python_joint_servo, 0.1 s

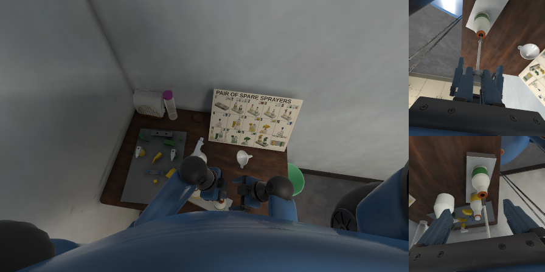R joints 9 -37 131 28 -89 -83, 239 -137 221, 14 44 -88, -96 27 -2, 94. L joints -49 -9 126 21 -101 -48, 238 -85 292, -10 -41 -91, 97 -25 0, 18. Torso joints 843. Base. Camera 94 -6 990, 47 -5 -88, -10 -100 0
right.servo_j([0.161, -0.653, 2.284, 0.480, -1.555, -1.455])
right.gripper.move(0.094)
left.servo_j([-0.859, -0.165, 2.205, 0.360, -1.767, -0.846])
left.gripper.move(0.018)
torso.move(0.843)
base.move(0.000, 0.000, 0.000)

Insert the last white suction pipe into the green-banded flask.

left.servo_j([-0.859, -0.172, 2.188, 0.358, -1.743, -0.855])
left.gripper.move(0.012)
